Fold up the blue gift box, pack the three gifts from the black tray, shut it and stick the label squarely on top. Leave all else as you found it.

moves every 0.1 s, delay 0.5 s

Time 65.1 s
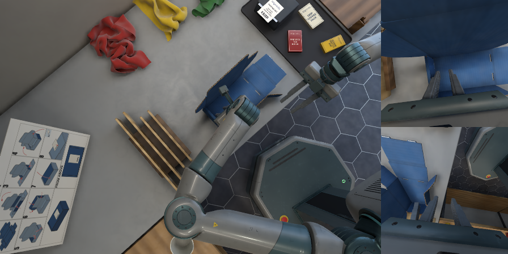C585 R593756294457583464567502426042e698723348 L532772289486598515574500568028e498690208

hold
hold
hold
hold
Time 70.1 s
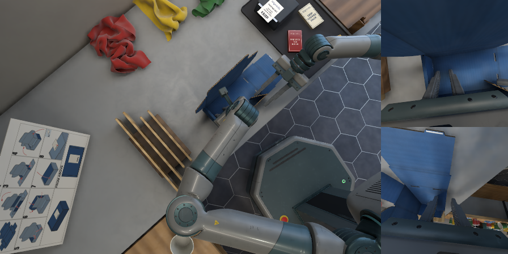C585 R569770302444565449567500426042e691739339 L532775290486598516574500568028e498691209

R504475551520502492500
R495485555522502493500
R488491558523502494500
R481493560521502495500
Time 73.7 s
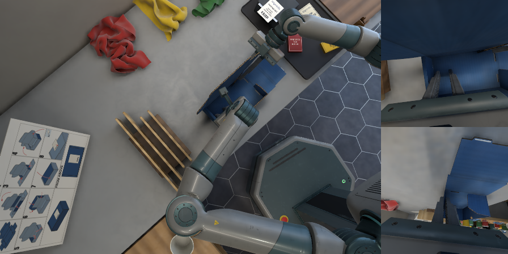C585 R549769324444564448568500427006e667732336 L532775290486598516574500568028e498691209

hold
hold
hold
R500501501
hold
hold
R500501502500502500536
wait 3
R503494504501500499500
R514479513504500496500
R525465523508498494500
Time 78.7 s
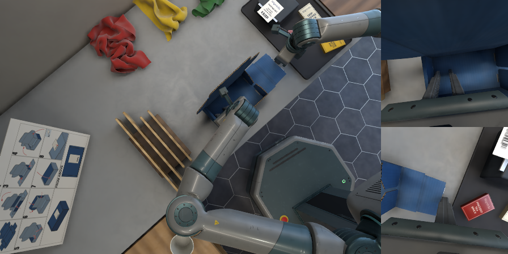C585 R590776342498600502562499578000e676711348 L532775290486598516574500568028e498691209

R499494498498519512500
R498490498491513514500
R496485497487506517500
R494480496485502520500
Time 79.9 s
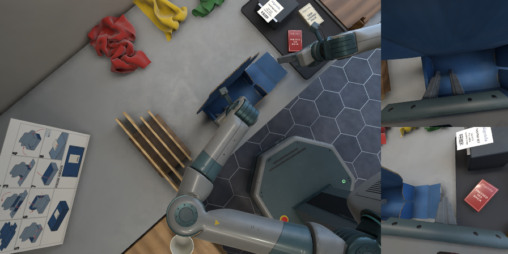C585 R589766340454588510578535552000e702721349 L532775290486598516574500568028e498691209

R489494493496493502540
R495497498498497501517
hold
R499500500
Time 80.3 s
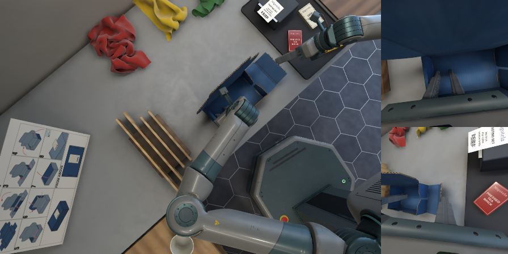C585 R584761337447585491569549553000e702720349 L532775290486598516574500568028e498691209

R495501497499501501500
R483503489496501504500
R471505481494501507500
R463506474493500507500
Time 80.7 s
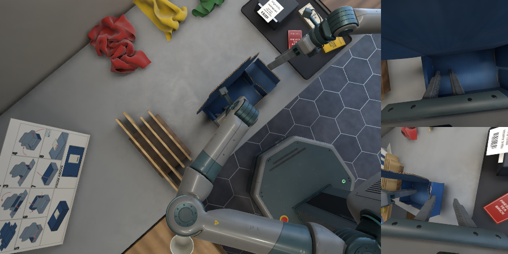C585 R580758334447582479562554557057e698719349 L532775290486598516574500568028e498691209

R461506471494500506500
R462504470
R465503470499501502500
R471503474503501498500
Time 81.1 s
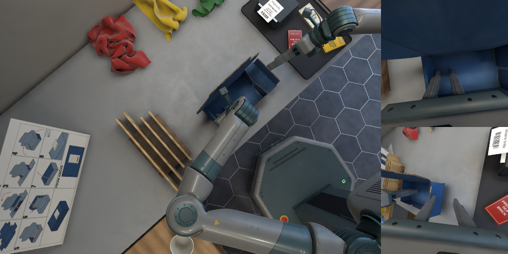C585 R579758333446581478561556556057e698720349 L532775290486598516574500568028e498691209

R478505480507501493497
R486507488512500487500
R492510494515500484493e457470499
R497514498517500482500
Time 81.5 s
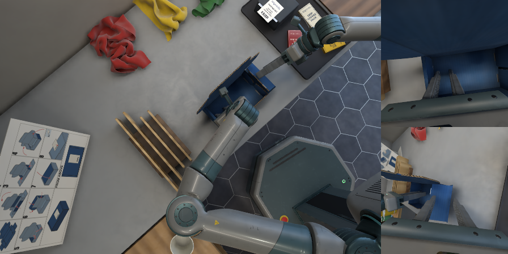C585 R567759325441576473557564552057e690725346 L532775290486598516574500568028e498691209

R500518500518500481494
R501522501518500480500
R501526501518500480494
R502527502518500480500
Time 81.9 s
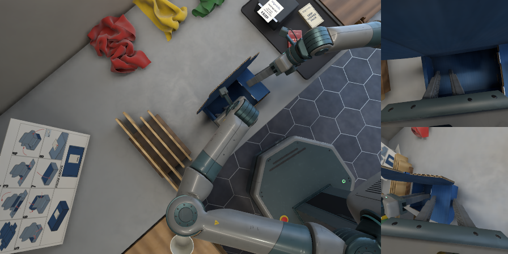C585 R559761318444580477560558555054e679724344 L532775290486598516574500568028e498691209

R503526503517500482500
R507518507514500485500
R510509510510500489500
R508503508506500494500
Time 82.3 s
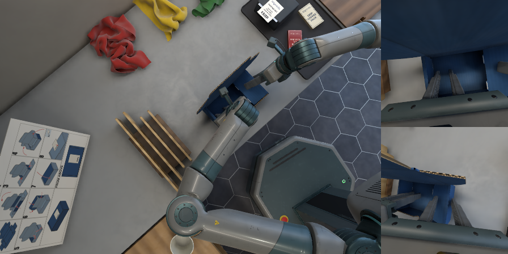C585 R559765317462592493569534564044e666714343 L532775290486598516574500568028e498691209

R505501506503500497462
hold
hold
L500518497
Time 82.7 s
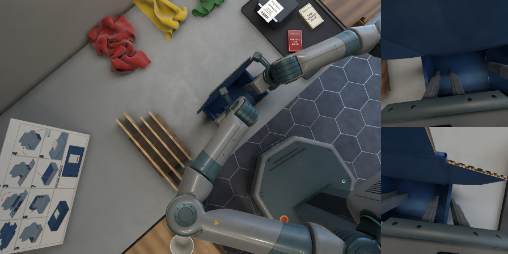C585 R560773318482598512574505568038e652709338 L532775290486598516574500568028e498691209

R499503500
hold
hold
L501496497499500500488
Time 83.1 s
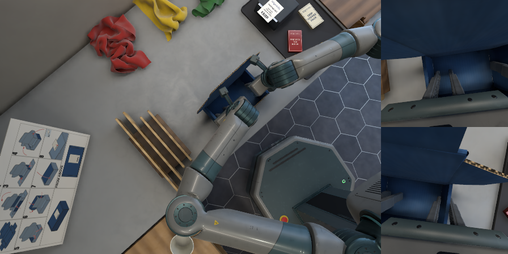C585 R562772320486598515574501567011e652709338 L532775290486598516574500568028e498691209

L502474496500500500479
L503452495
L505433496501498499495e497468493
Re500503499 L515437491500492492500e498470489
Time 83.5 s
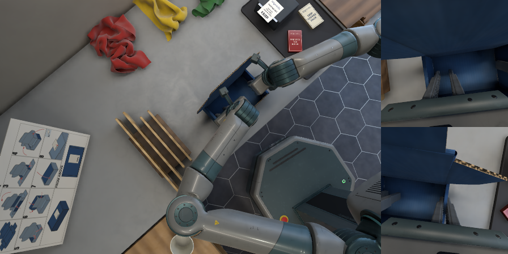C585 R562772320486598515574500567009e651708338 L532775290486598516574500568028e498691209

L524451486499484483500
L532469485499475473500
L535481487499469467500
L535491494499466463500
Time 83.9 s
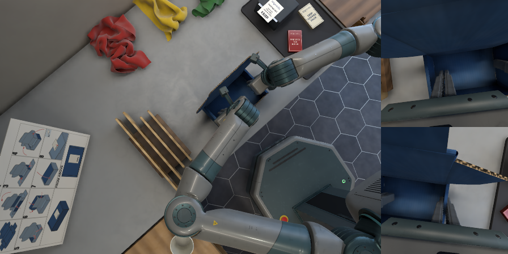C585 R561772320486598516574499568009e651708338 L532767289486598516574500568000e497686207

L532496501498465461500
L529499507499464460500
L526499510499464460500
L525499511499464461500
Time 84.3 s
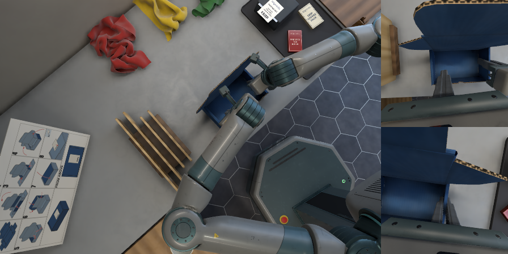C585 R561772320486598515574500568009e651708338 L539753285501599514560488579000e496681201

L524498512499464461500e502522468
L523498514499464462500e503521469
L523499518499465463500e503520473
L527502529499469467500
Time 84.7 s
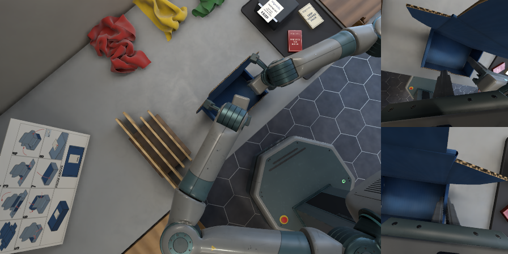C585 R561772320486598515574500568009e651708338 L547751285530594518524474594000e496686194

L532505541500473471500
L536508553500477475500
L537510556500480479500
L528512543500486485500
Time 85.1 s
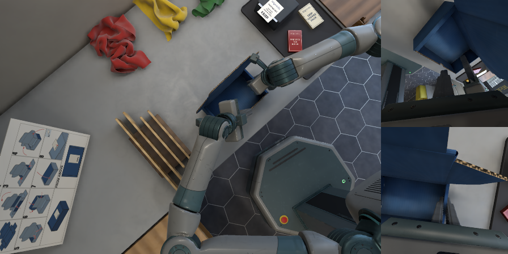C585 R561772320486598515574500568009e651708338 L556751289558573536470478593000e496694181

L518513525
L508515510
L504516503
L502517501
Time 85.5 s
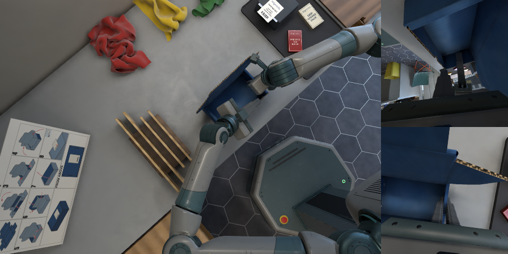C585 R561772320486598516574500568009e651708338 L564752299565555552442491581000e497699184

R501503499500500500508 L501515500
L502515500
hold
L503511501
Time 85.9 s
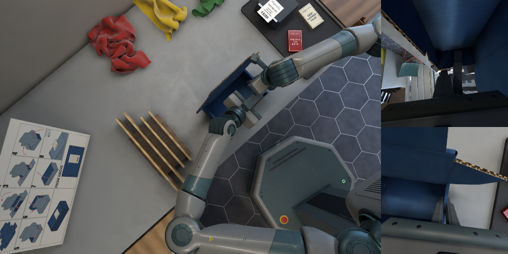C585 R561772320486598515574500568009e651708338 L571756310565547560433500574000e498706192

hold
hold
hold
hold
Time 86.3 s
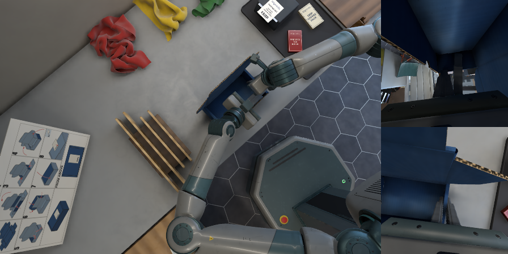C585 R562773320486598515574500568010e651708338 L570759310565546561432499573000e499709191

hold
hold
L503498500
L501490499e497488502
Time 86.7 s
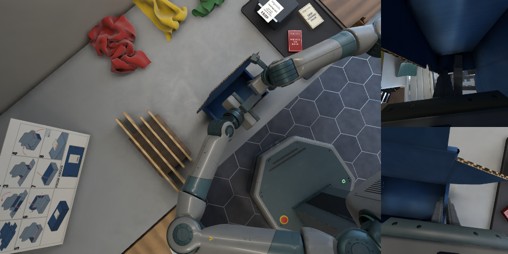C585 R562773320486598515574500568009e651708338 L570760310565545561432499573000e499709191

L500482498
R501501499500500500519 L499475497
L499480496
L499488497
hold
R501495499 L500496496
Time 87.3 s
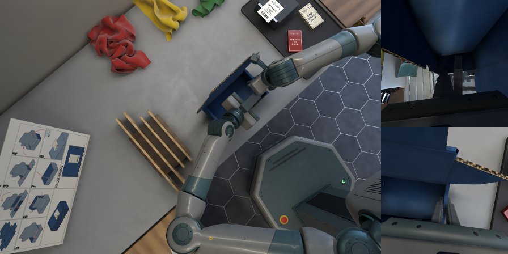C585 R562773320486598516574500568009e651708338 L570759310565546560432500574000e498707191

R501477499 L490494481
R502454499500500500508e496473504 L479491464
R505437499500501501500e498464507 L470489449
R512433499501502501538e504461510 L467487442
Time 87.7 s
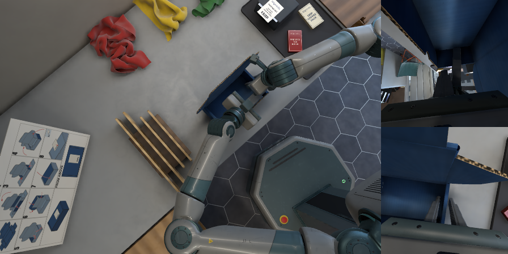C585 R562773320486598515574500568028e651708338 L569754309565547560432500574000e497704190

R528442500502506502500 L467485442501502502500
R543455504502509502500 L469485445501506505500
R549471514502513501500 L473486453503515513500
R548483527501517501500 L478489462505524521500
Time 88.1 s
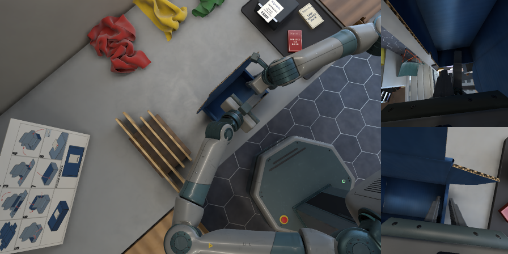C585 R561766320486598515574500568036e651702339 L565752303565547560432499573000e497702180

R543492539500519500500 L480492470507532529500
R540497546500520500500 L480495474508537534500
R538499548500521499500 L479495476508539536500
R538499549500521499500 L479495477509540538500e494487521
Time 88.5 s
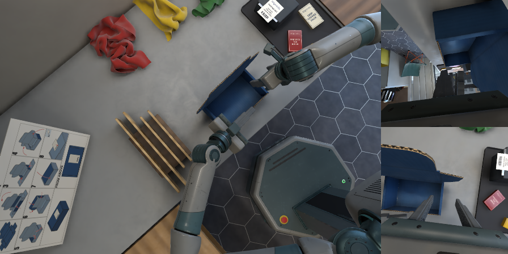C585 R568750320485597518577500564071e655695343 L555749287565548560433498574000e499698165

R538499549500521499500e535498511 L478495478509541538500
R538499549500521500500e535497510 L476494479509541538500
R538499549501521500500 L476493480508541538500
R537501548501521500500 L475493481508540538500
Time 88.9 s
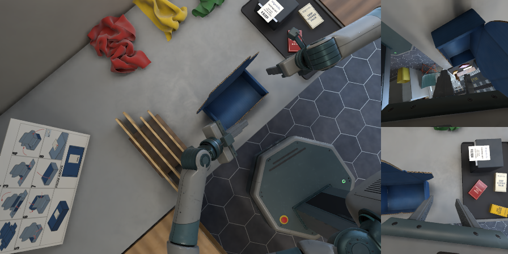C585 R583745332488597521588501547071e670694349 L548746275565564542466475591000e499693163

R535505545500520500500 L476493483508537536500
R531510540500519500500 L479493486507533531500
R522509528500514500500 L486494491505523522500
R513506515 L492496495
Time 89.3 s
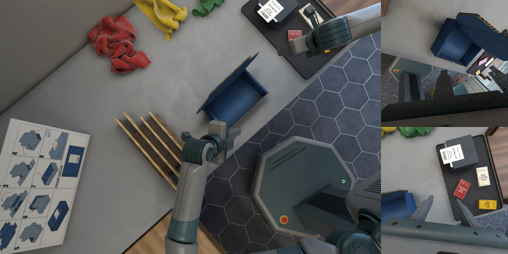C585 R594745347494597523597500525071e681693353 L541744268549583525519462590000e497688167

hold
hold
hold
hold
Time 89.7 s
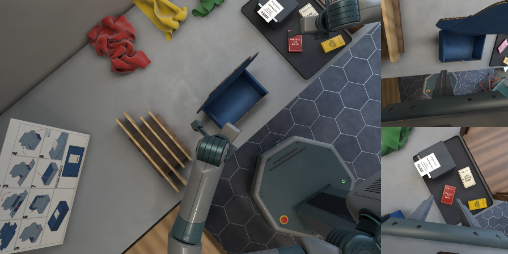C585 R605747361499597523600500504071e690695354 L533743263524595518564470571000e497686168

L502499500
R501499500
L502499500
L503498499
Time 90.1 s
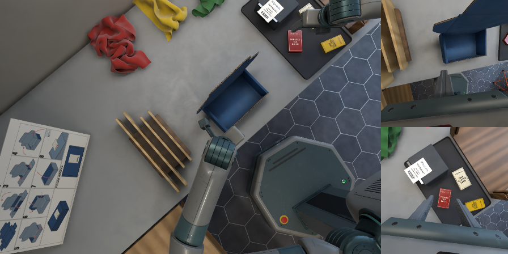C585 R607748363500597524600500499071e690695354 L532742262519597518571474565000e497685168

hold
L503498499
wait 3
R503520498500501500500
R504540497
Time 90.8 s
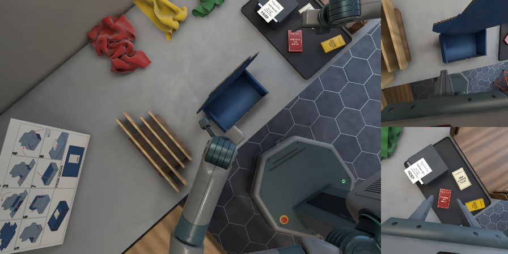C585 R606748363500597524600500499071e690695354 L532742262519597518571474565000e497685168

R505559496501501500500e505530496
R504563497501501500500e504531495
R503555498e503527495
R502543499e501524495
R502526499
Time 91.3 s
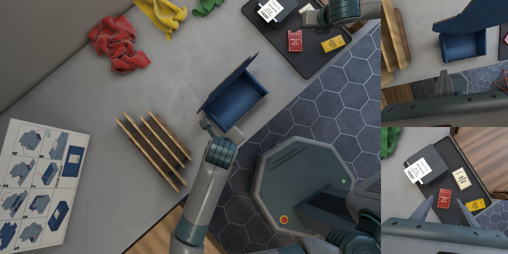C585 R607753363501597524600500499071e691698354 L532742262519597518571474565000e497685168

hold
R501504499
hold
hold
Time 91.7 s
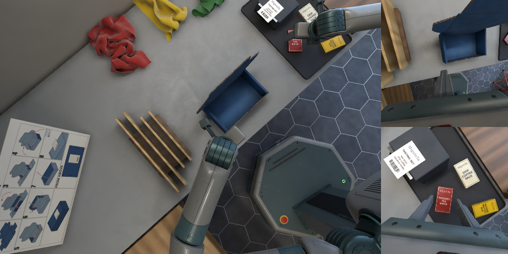C585 R608771363501597525600499498071e692707352 L532742262519597518571474565000e497685168

R501500500500500500468
hold
hold
hold
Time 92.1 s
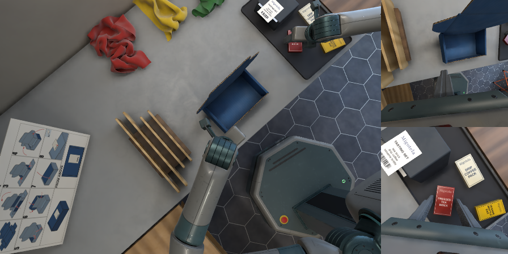C585 R608774362501597525600500498071e692709352 L532742262519597518571474565000e497686168

hold
hold
hold
hold
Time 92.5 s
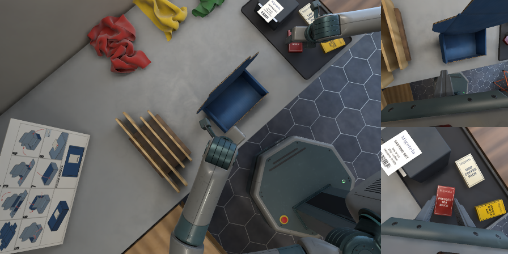C585 R608774362501597525600500498054e692709352 L532742262519597518571474565000e497686168

R502499499
hold
hold
R502499499
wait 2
R501476500
R501453500499499501500
R501433500499497501500
R500428499499495501500e500460507 L501499499500501500500
R497434493500492500500e494463505 L500499499501506502500
R491445486500489500500 L498500499502513504510
R482462475500486500500 L494501499505525507509
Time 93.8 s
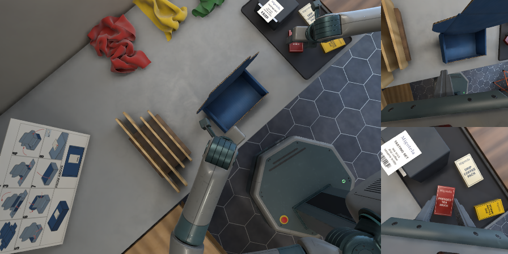C585 R608769362501597525600500498054e692707352 L532742262519597518571474565000e497686168

R474477465500484500500 L492502499507535510506
R468490457500482500500 L489503499509543512500
R465497452500480500500 L489503498509547514506
R464500449500480500500 L488503499510550515500
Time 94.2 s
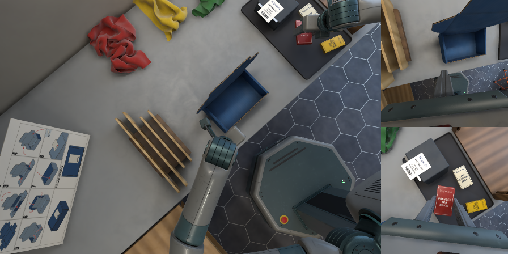C585 R607749361498597524600501505054e692695354 L532742262518597518575475561009e497686168

R463501448500479500500e460500489 L489502499510551515507
R463501448500480500500e460499488 L488503499510551515500
R463501448500480500500 L488503498510551515506
R462501448500480501500 L489503498510549514500
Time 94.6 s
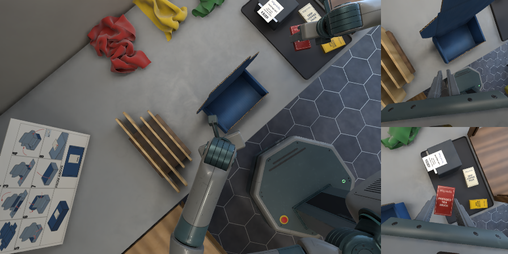C585 R599744351495597524598500521054e686693354 L529743262516597519593479530022e497686167

R461502449500481501500 L490502499509546513500
R457503450499484500500 L492501499507537511500
R453505452499487500500 L494500499506528508500
R448506453500491500500 L497500500
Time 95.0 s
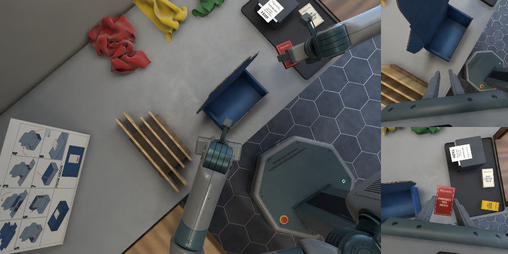C585 R585744333489597522590500544054e670693350 L525744261511597523595496469034e498687164

R445507454500493501500e444499465 L499500500502508503500
R443507454500495501500 L501499500
R442507455500496501500
R442508455500496501500
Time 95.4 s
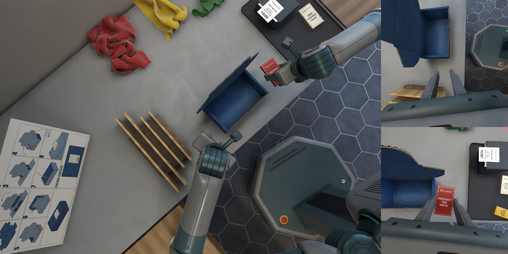C585 R572745318486597519580500560054e656694343 L522745261510596526572511432034e499687160

R444508457
R460505468501497502500
R477502482
hold
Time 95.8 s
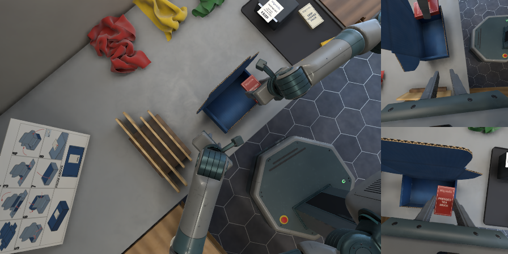C585 R556748306485597518576500565054e643693335 L521746261510596527567514427034e499687160

hold
hold
R501499499
hold
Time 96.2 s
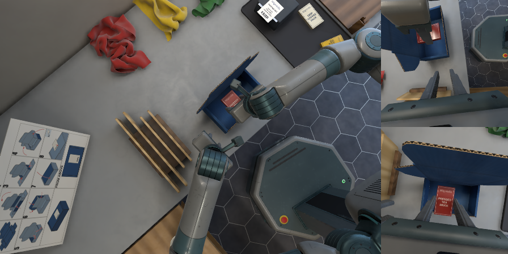C585 R540750293485597518574500567054e627694321 L521746261510596527567514427034e499687160

hold
L501499499
R501498499
hold
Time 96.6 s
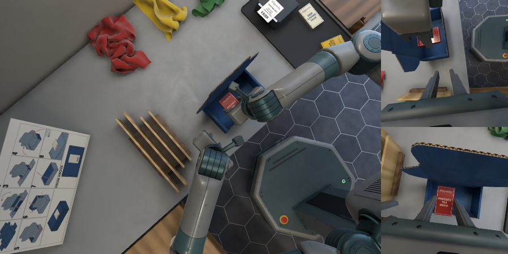C585 R539750293483597518574500568054e626694319 L521745261510596527567514427034e499687160

R501498499
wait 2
R499519504 Le500496501
R496538507500500499500
R496555507
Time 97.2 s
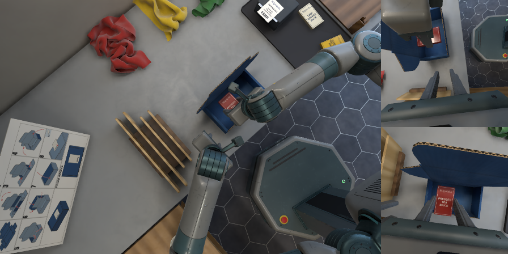C585 R539750292483597518574500568054e625694319 L521745261510596527567514427034e499687159

R498558504 L501499500
R500550502
R502537500
R502522500
R502510500500500501510
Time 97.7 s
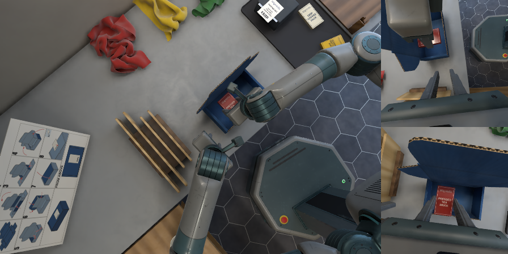C585 R538757294484597518574500568054e625698318 L521745261510596527567514427034e499686159

hold
hold
R501499499
hold
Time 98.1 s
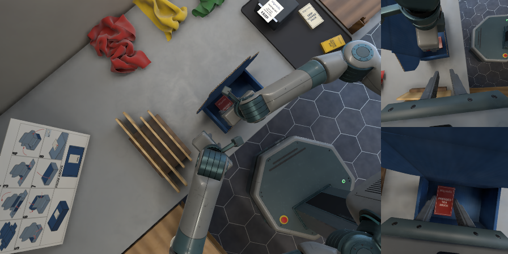C585 R537771294484597518574499568054e626705317 L521745261510596527567514427034e499686159

hold
R501477499e498485502
R501455500500499500500e496473504
R502437501e497463507
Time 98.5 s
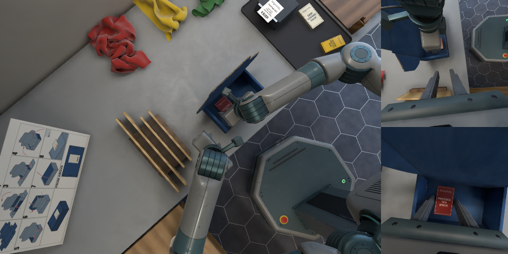C585 R537774294484597518574500568064e627707317 L521745261510596527567514427034e499686159

R505435503500499500503e499464508
R517445511e508470516
R531459520500500500504e522480527
R545474529e536490537
R553483536e544496541
